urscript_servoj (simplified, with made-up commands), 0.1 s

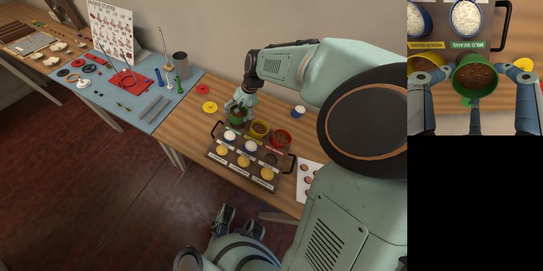R joints -32 28 84 -5 56 -25, 462 300 109, 3 5 -100, 51 86 6, 77, tips 0 -47 146, 41 23 146, -40 23 146. Torso joints 203. Base. Camera 33 242 613, 42 24 -88, 50 -87 0
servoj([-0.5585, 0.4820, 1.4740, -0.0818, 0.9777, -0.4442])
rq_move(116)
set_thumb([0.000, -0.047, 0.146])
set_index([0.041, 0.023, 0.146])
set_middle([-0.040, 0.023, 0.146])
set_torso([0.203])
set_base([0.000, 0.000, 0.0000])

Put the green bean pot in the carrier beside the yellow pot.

servoj([-0.5352, 0.4816, 1.4995, -0.0829, 0.9532, -0.4647])
rq_move(142)
set_thumb([0.000, -0.034, 0.144])
set_index([0.023, 0.013, 0.143])
set_middle([-0.022, 0.013, 0.143])
